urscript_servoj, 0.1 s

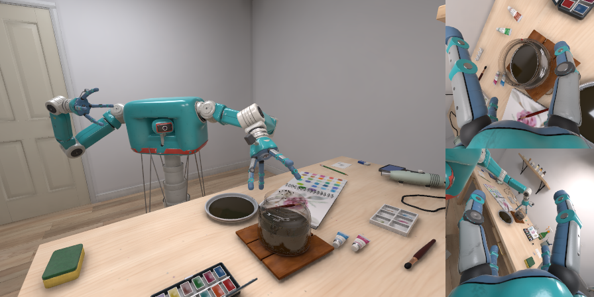R joints 41 41 1 124 117 -66 69, 360 -119 375, -4 100 -7, 100 4 -3, 126, tips 0 -73 123, 72 0 123, 0 72 123, -72 0 123. L joints 30 74 -10 90 48 -76 134, 546 622 169, 53 38 -76, 55 -83 -3, 126, tips 0 73 123, 95 0 109, 0 -73 123, -96 0 109. Torso joints 353. Camera 1092 630 401, -93 -26 -25, -26 96 -4
servoj([0.7177, 0.7185, 0.0145, 2.1721, 2.0387, -1.1436, 1.2061]) # right
rq_move(0) # right
set_thumb([0.000, -0.073, 0.123]) # right
set_index([0.072, 0.000, 0.123]) # right
set_middle([0.000, 0.072, 0.123]) # right
set_ring([-0.072, 0.000, 0.123]) # right
servoj([0.5269, 1.2997, -0.1763, 1.5668, 0.8319, -1.3350, 2.3406]) # left
rq_move(0) # left
set_thumb([0.000, 0.073, 0.123]) # left
set_index([0.095, 0.000, 0.109]) # left
set_middle([0.000, -0.073, 0.123]) # left
set_ring([-0.096, 0.000, 0.109]) # left
set_torso([0.353])

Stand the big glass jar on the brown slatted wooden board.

servoj([0.7167, 0.7182, 0.0140, 2.1721, 2.0378, -1.1435, 1.2056]) # right
servoj([0.5029, 1.3706, -0.1297, 1.6673, 0.8952, -1.4043, 2.3848]) # left
set_index([0.097, 0.000, 0.107]) # left
set_middle([0.000, -0.072, 0.123]) # left
